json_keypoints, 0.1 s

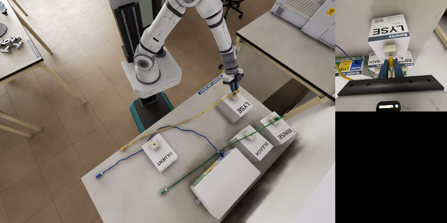R 444 394 181, 63 9 -77, -14 99 0, 14. Base. Camera 689 -173 927, -38 19 -91, 45 89 0
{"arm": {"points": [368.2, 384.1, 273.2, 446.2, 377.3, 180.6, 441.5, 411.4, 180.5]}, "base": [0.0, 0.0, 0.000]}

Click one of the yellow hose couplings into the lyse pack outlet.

{"arm": {"points": [369.1, 383.7, 265.3, 445.8, 383.9, 172.5, 443.0, 403.9, 172.4]}}
